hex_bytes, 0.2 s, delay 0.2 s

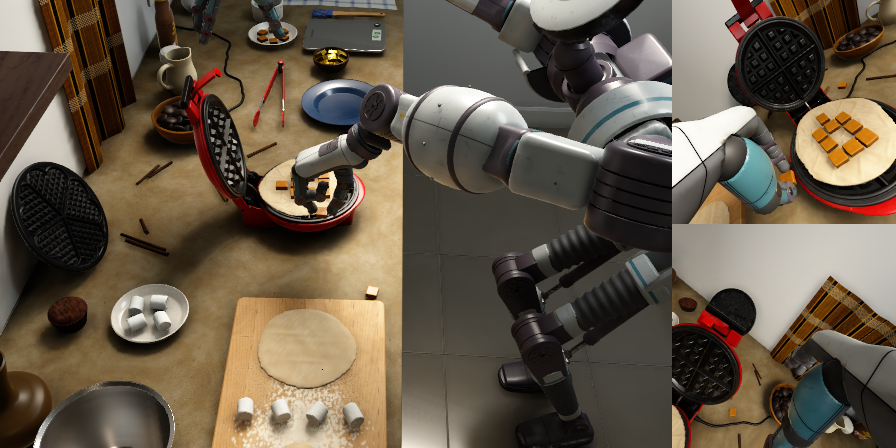R -184 686 1297, 0 100 0, -100 0 -9, 119, tips 21 -14 152, 30 130 154, 6 130 155. L -30 895 1030, -2 100 0, 100 2 -5, 6, tips 21 -38 153, 24 -75 155, 9 -55 87. Camera 999, 0 67 74, 100 0 0

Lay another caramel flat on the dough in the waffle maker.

80280080080080080000080080080080080080080080080089D7CC8627FA8127BFFFF800800800800800800800800800
